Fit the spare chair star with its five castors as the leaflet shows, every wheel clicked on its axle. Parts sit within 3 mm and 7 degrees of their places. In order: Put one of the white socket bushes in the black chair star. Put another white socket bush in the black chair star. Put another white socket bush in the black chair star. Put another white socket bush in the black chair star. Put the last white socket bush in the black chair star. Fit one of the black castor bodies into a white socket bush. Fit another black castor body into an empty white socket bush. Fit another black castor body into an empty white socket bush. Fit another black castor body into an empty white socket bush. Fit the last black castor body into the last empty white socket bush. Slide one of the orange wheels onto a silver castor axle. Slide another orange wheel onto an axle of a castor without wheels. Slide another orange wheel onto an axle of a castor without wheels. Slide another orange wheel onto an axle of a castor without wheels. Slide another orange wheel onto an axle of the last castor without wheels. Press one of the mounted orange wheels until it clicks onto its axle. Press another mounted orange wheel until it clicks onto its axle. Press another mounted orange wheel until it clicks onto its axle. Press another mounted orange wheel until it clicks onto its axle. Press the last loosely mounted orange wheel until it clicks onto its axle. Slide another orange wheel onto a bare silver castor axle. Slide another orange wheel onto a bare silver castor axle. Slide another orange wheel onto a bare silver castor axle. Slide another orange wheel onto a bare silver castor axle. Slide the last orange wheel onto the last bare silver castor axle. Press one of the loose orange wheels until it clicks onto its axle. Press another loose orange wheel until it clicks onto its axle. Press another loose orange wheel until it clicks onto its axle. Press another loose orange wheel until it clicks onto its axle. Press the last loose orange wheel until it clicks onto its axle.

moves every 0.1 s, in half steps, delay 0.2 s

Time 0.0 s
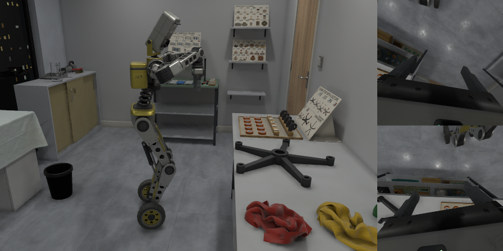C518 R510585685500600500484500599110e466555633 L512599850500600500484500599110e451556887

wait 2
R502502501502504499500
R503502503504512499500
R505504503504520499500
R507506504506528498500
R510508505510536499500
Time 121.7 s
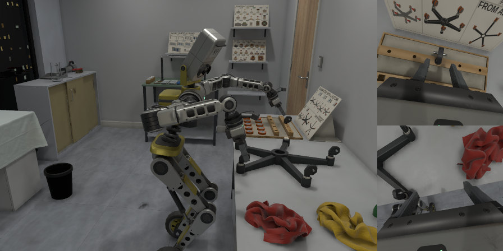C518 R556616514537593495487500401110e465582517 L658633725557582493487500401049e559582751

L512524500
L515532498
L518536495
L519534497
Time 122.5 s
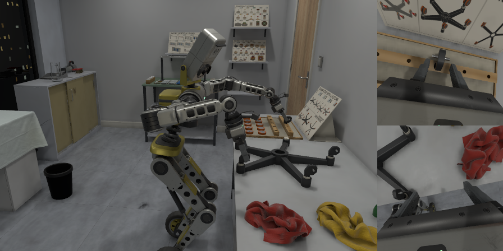C518 R556616514537593495487500401110e465582517 L664644725557582493487500401045e564586747

L502502499500500500486
hold
hold
L499500498500500500500
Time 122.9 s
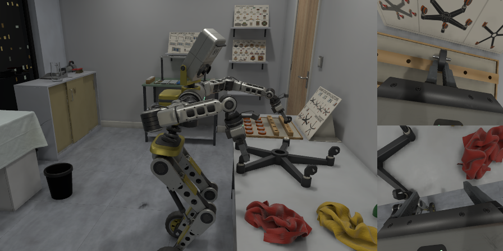C518 R556616514537593495487500401110e465582517 L664644725557582493488500401013e564587747

hold
hold
L501492497
L501482497
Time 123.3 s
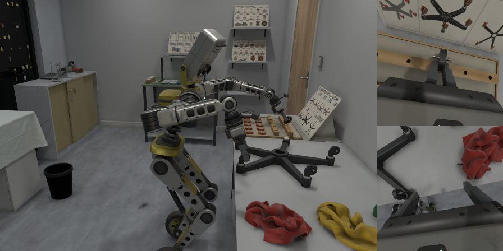C518 R556616514537593495487500401110e465582517 L664644725557582493488500401013e564587747

L501462497
L500448496
L496446486
L491452470
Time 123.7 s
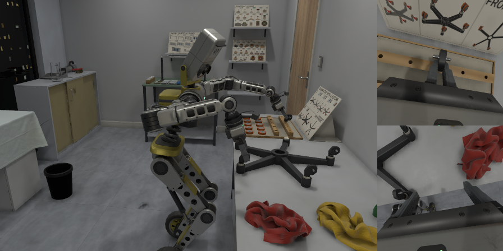C518 R556616514537593495487500401110e465582517 L664637725557582493488500401013e563584747

L481468444
L475480416e505478492
L471490398
L467496388
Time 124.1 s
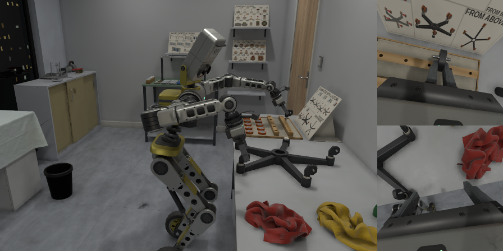C518 R556616514537593495487500401110e465582517 L661630716557582493488500401013e563582747

L465500385499500498500
L466498384
L468496386e533484455
L468498390
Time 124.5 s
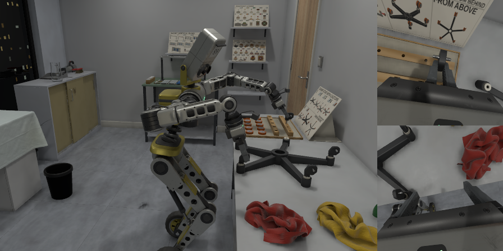C518 R556616514537593495487500401110e465582517 L653629689558581493488500401013e568578741

L470500401
L473504413
L482504438
L489502464
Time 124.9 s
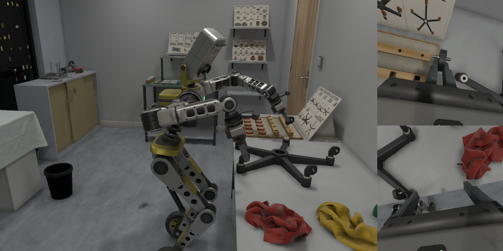C518 R556616514537593495487500401110e465581517 L647629667558581493488500401013e575576730

L496500486
hold
L500500500
hold
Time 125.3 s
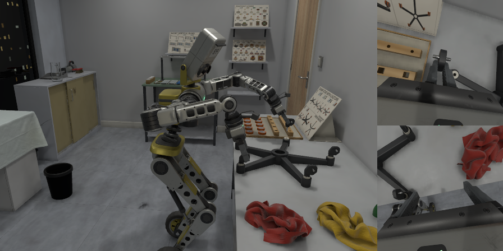C518 R556616514537593495487500401110e465581517 L645629662558581493488500401013e577576727

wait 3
L499500503
hold
L500500500
hold
hold
L497500492
L494502480
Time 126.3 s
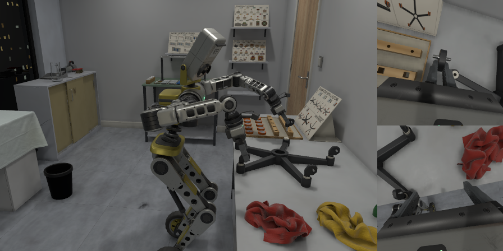C518 R556616514537593495487500401110e465581517 L645629662558581493488500401013e577576728

L488504463
L484506449e515496464
L481508441e517494456
L483510444499500498500e515498460
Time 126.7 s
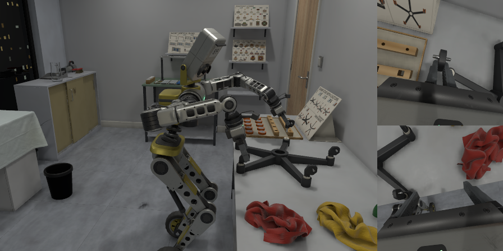C518 R556616514537593495487500401110e465581517 L643630655558581493488500401013e579576723

L489514460
L492520477
L496524490500502500500
L499526498
